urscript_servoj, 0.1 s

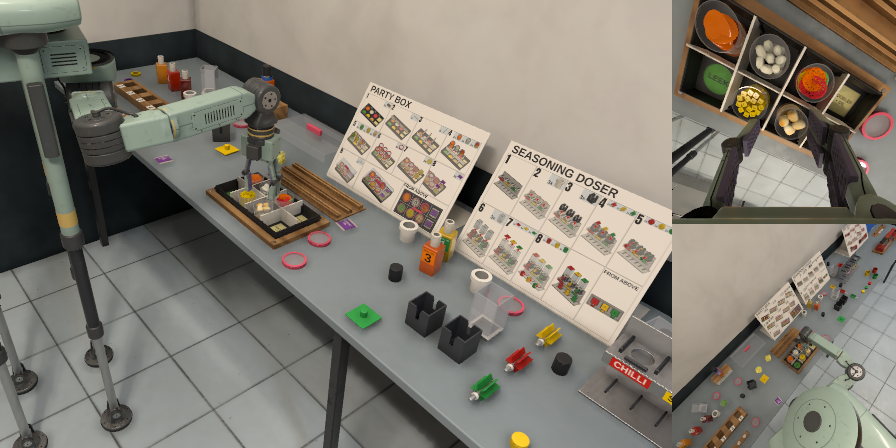R joints 101 98 -83 113 -80 93 -27, 552 -312 88, 0 0 -100, 64 -77 0, 61. Torso joints 615. Base. Camera 63 -1466 819, 44 71 -55, 87 -49 7
servoj([1.7587, 1.7064, -1.4478, 1.9657, -1.3983, 1.6299, -0.4686])
rq_move(126)
set_torso([0.615])
set_base([0.000, 0.000, 0.0000])

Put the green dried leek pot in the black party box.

servoj([1.7103, 1.7320, -1.4223, 2.0568, -1.3578, 1.6264, -0.3262])
rq_move(122)
set_base([0.000, 0.000, 0.0001])
